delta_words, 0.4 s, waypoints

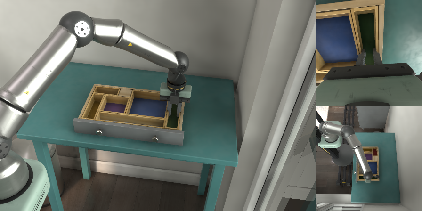R 93 843 971, 1 100 -1, 99 -1 -13, 22. Camera 884, 2 64 77, 100 -4 0

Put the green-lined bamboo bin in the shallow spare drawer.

R down 2 tipaway 0 open 7
